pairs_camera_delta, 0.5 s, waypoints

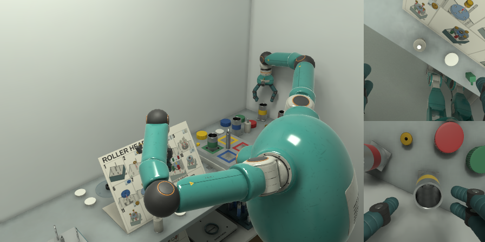R 462 -124 2027, 5 89 44, -94 -10 31, 65, tips 0 -41 145, 12 41 147, -12 41 146. L -70 205 1251, 3 89 46, 32 -45 84, 126, tips 0 75 145, 12 -74 147, -12 -74 147. Base. Camera 979, -4 -89 -46

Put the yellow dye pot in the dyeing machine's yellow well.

R: position x=-1 y=+14 z=+16 rotation rx=+0.3 ry=-0.1 rz=-0.1 grip=+1 thumb thumb_x=+0 thumb_y=+0 thumb_z=+0 index index_x=+0 index_y=+0 index_z=+0 middle middle_x=+0 middle_y=+0 middle_z=+0 | L: position x=+0 y=+0 z=+0
